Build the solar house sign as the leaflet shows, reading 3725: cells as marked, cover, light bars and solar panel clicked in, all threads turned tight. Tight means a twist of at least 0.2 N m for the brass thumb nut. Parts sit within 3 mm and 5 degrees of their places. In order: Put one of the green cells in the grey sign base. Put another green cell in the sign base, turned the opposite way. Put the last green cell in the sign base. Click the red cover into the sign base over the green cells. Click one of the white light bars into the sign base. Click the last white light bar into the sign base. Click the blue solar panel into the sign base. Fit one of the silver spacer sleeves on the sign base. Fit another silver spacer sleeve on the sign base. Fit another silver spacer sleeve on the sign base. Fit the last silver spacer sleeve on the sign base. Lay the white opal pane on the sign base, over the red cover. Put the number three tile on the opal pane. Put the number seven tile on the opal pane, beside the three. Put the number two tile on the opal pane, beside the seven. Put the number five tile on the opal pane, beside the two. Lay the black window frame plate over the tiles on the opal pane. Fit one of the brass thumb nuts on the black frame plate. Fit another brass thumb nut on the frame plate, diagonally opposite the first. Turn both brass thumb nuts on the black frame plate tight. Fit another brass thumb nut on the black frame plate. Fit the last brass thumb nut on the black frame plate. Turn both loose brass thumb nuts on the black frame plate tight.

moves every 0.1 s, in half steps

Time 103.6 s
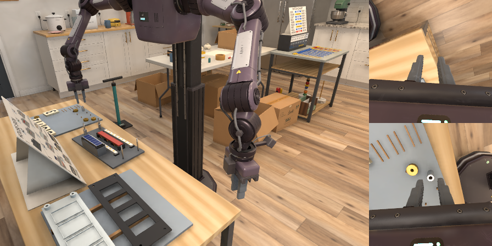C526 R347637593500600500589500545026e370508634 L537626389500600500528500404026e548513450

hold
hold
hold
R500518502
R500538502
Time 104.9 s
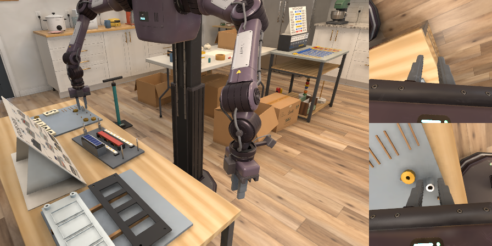C526 R347646593500600500589500545026e368513629 L537626389500600500528500404026e548513450

hold
hold
hold
hold
hold
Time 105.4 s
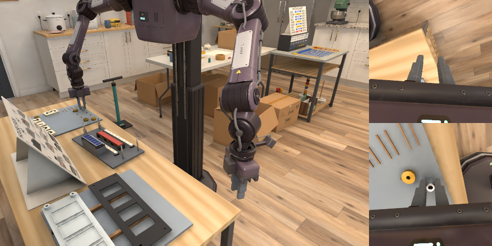C526 R347646593500600500589500545014e367513628 L537626389500600500528500404026e548513450

R502478502
R506456497500496500500
R524440476500486500500
R548436452500474500500
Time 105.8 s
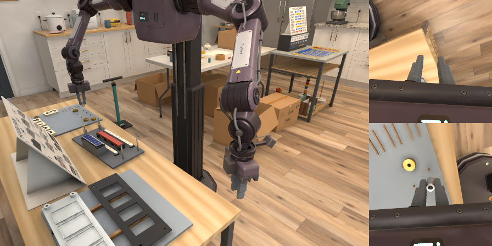C526 R351636589500600500586500552014e369509632 L537626389500600500528500404026e548513450

R566442429500466500500
R580456417500462498500
R584466409500462498500
R586474407500462500500
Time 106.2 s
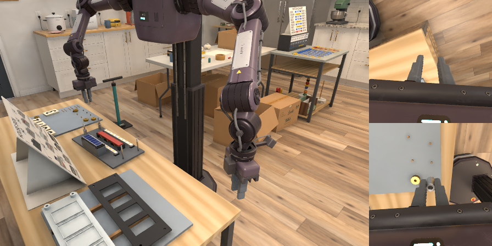C526 R368627570500600500567500574014e368509630 L537626389500600500528500404026e548513450

R586478407500462500500e472538431
R588482409500462500500e469538417
R586484407500460500500
R588486407500460500500
